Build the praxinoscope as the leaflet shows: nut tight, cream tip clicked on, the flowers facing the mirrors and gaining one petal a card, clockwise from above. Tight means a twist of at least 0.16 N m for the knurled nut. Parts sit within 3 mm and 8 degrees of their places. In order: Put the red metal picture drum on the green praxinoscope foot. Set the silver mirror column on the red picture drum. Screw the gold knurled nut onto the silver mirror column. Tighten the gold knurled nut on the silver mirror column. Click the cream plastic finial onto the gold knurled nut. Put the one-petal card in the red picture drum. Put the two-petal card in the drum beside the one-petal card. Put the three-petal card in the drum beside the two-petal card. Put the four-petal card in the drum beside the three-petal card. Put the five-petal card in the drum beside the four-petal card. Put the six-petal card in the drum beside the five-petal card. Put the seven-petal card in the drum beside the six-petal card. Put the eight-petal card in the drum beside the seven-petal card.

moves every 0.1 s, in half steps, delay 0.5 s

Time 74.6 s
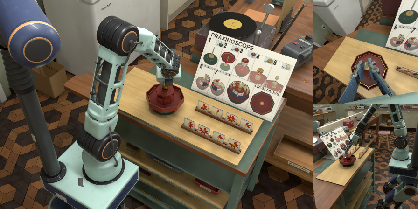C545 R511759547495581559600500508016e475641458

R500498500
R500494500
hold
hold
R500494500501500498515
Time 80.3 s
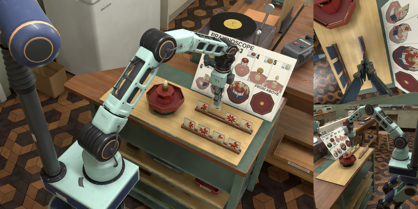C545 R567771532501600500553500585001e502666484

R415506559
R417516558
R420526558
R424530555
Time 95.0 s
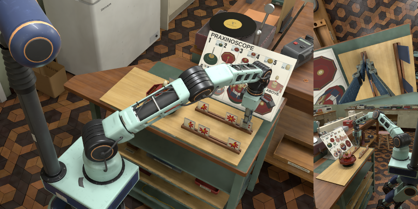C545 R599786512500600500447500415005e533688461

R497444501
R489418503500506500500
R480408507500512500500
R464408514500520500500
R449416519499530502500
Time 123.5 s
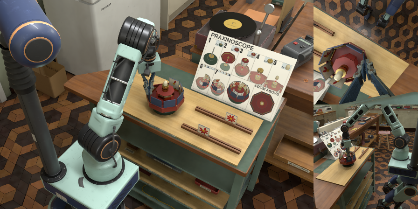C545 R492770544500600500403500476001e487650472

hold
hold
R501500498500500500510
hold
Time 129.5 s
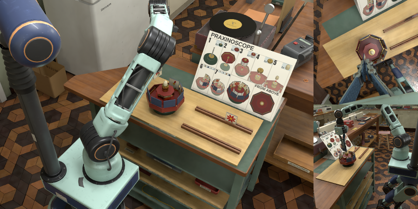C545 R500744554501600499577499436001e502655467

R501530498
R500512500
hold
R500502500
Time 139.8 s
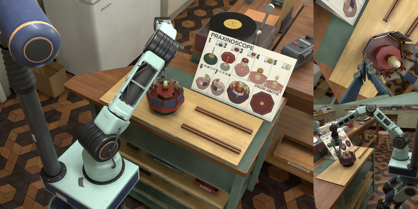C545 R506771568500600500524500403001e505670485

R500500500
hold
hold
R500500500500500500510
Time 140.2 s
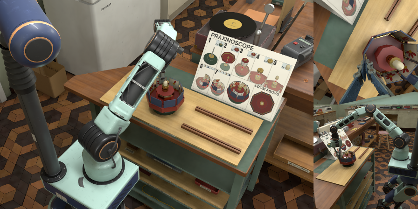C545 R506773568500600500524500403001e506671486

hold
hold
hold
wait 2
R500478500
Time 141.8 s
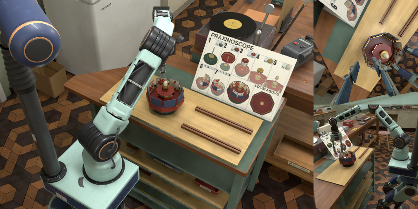C545 R505755566500600501524500403055e501663480

R476464465
R488482481
R495494493
hold
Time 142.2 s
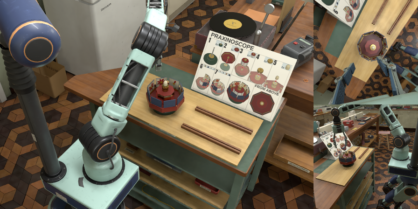C545 R500739558501600500524500403080e495653470

hold
hold
hold
hold
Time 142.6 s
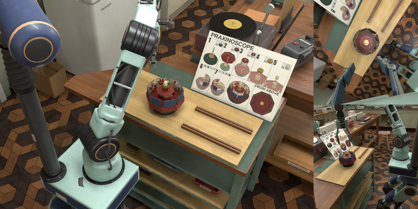C545 R494729549501600500524500403080e489647462

hold
hold
hold
hold
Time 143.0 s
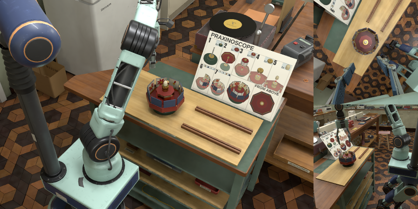C545 R494729549500600500524500403080e489647462

hold
hold
hold
hold
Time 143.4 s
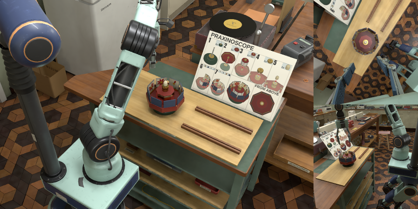C545 R494729549500600500524500403080e489647462

hold
hold
hold
hold
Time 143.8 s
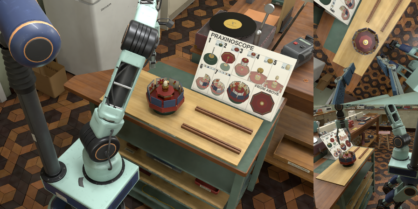C545 R494729549500600500524500403080e489647462

done
